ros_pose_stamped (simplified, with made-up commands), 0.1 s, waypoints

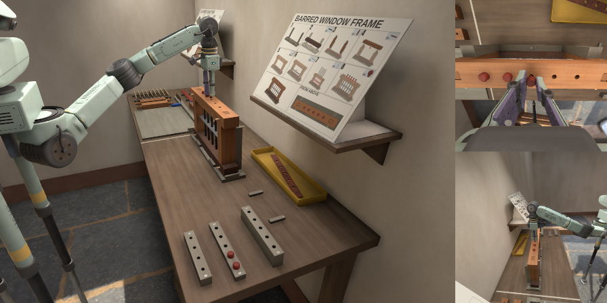R 802 192 303, 0 0 -100, 1 -100 0, 17. Base. Camera 444 -871 622, 33 81 -48, 93 -38 0
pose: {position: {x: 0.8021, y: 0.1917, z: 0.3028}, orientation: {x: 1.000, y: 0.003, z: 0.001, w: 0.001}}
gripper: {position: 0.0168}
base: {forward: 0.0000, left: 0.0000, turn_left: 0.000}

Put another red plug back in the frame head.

pose: {position: {x: 0.8021, y: 0.1910, z: 0.2956}, orientation: {x: 1.000, y: 0.003, z: 0.003, w: 0.002}}
gripper: {position: 0.0110}
base: {forward: -0.0002, left: 0.0003, turn_left: 0.001}
